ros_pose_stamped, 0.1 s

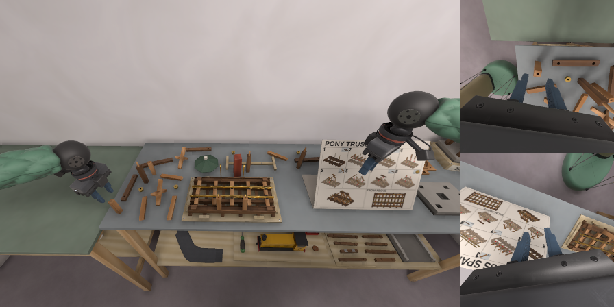R 541 -426 1163, 0 0 -100, -54 84 0, 30. L 522 486 1010, 0 0 -100, 98 -20 0, 36. Base. Head 1 43. Camera 141 3 1595, 73 2 -69, 3 -100 0
right_pose: {position: {x: 0.5410, y: -0.4258, z: 1.1633}, orientation: {x: 0.283, y: -0.959, z: 0.002, w: 0.002}}
right_gripper: {position: 0.0297}
left_pose: {position: {x: 0.5218, y: 0.4863, z: 1.0099}, orientation: {x: 0.773, y: 0.634, z: 0.001, w: 0.002}}
left_gripper: {position: 0.0362}
base: {forward: 0.0000, left: 0.0000, turn_left: 0.000}
head: {pan: 0.025, tilt: 0.750}

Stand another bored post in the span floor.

right_pose: {position: {x: 0.5419, y: -0.4261, z: 1.1628}, orientation: {x: 0.283, y: -0.959, z: 0.001, w: 0.002}}
left_pose: {position: {x: 0.5226, y: 0.4865, z: 0.9993}, orientation: {x: 0.773, y: 0.634, z: 0.000, w: 0.002}}
left_gripper: {position: 0.0368}
base: {forward: 0.0000, left: 0.0000, turn_left: 0.001}
head: {pan: 0.023, tilt: 0.749}
